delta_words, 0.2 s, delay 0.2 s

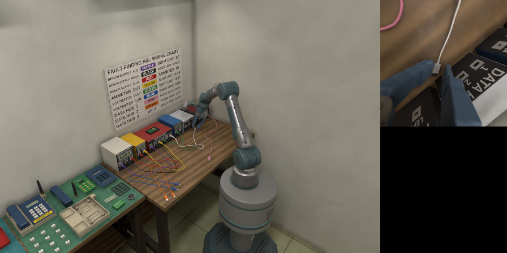R 17 1050 1788, -34 94 1, -94 -34 6, 24. Base. Camera 1087, -1 51 86, 100 1 0

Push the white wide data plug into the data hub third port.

R down 21 away 2 ccw 1 close 7 B500500500
